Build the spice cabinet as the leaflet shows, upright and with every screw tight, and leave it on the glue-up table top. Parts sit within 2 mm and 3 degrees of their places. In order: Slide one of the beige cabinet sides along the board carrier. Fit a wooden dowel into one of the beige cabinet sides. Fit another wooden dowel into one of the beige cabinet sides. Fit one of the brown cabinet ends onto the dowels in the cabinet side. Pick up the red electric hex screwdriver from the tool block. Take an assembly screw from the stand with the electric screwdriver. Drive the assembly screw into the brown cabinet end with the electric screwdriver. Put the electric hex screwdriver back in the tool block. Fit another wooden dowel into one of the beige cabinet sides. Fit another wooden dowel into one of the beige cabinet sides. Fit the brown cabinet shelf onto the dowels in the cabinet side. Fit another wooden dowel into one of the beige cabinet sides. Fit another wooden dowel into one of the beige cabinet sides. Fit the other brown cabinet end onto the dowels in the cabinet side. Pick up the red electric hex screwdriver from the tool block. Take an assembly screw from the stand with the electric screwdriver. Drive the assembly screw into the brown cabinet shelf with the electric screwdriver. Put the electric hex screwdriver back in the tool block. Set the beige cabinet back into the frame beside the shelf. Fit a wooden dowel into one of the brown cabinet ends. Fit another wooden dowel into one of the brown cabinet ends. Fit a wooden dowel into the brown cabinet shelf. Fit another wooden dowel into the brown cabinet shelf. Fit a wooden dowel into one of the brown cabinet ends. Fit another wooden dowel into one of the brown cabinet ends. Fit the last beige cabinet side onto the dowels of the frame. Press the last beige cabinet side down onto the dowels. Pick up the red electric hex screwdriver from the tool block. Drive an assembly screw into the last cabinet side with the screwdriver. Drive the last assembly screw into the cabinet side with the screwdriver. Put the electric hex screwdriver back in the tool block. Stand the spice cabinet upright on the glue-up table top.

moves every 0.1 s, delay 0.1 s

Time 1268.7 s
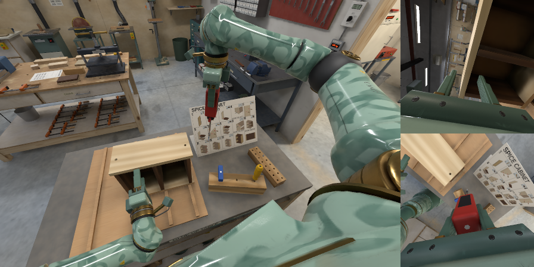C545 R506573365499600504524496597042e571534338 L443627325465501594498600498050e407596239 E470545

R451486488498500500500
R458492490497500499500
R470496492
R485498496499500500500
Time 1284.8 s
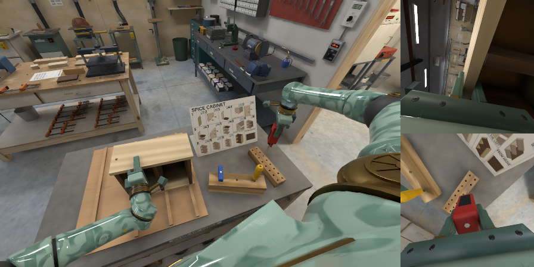C545 R592633383501600500528500596042e607551316 L436628343465501594498600498016e410591248 E470545

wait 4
R499498500
hold
hold
hold
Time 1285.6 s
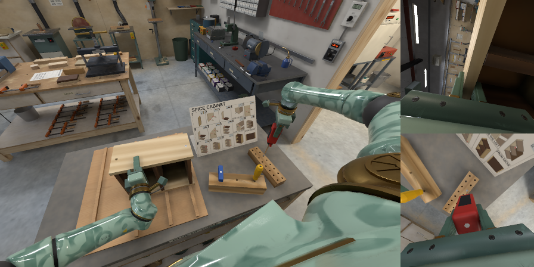C545 R592633384501600500528500596042e607551316 L436628343465501594498600498016e410591248 E470545

R499502500500497501500
R498505501500495501500
R499505500
R500504500
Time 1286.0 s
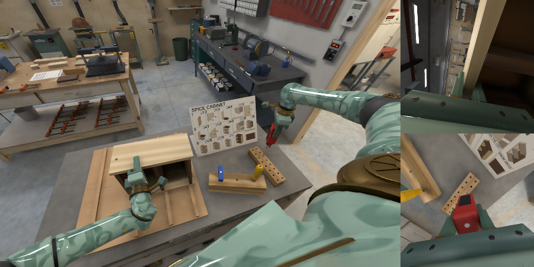C545 R591635384500600500524500597042e606553317 L436628343465501594498600498016e410591248 E470545

R500503499
R500503499
R501503498500499500500
R501505498
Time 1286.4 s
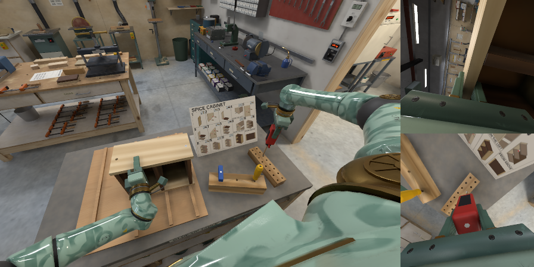C545 R591636384500600500523500597042e605553318 L436628343465501594498600498016e410591248 E470545

R501506498
hold
R501507498
hold
